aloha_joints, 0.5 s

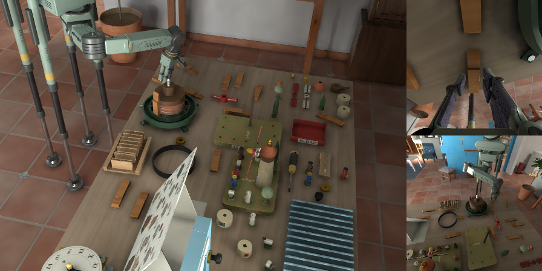R joints 29 106 -94 109 -61 87 69, 587 194 46, -26 -4 -96, 14 -99 0, 36. Torso joints 611. Base. Camera 1916 -996 1251, -50 55 -66, 73 69 2
[0.515, 1.855, -1.635, 1.907, -1.070, 1.515, 1.197, 0.30, 0.611, 0.000, 0.000, 0.000]

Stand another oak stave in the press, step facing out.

[0.507, 1.833, -1.667, 1.911, -1.100, 1.490, 1.198, 0.14, 0.611, 0.000, 0.000, 0.000]
